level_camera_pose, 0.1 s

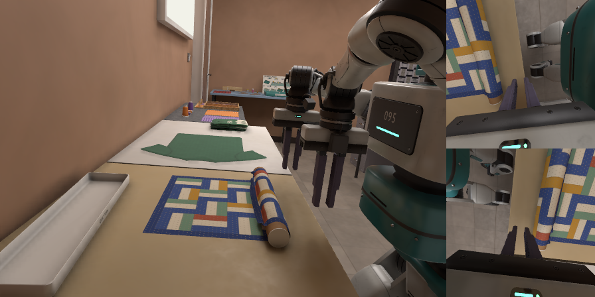R 220 273 884, 0 100 0, -100 0 4, 20. L 241 274 634, 0 100 0, 100 0 -3, 20. Base. Camera 353, 2 26 97, 100 -6 0
R555568471500600500400500504020 L560568408500600500600500497020 B500500500

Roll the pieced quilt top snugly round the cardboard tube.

L560569408500600500600500497020 B501500500
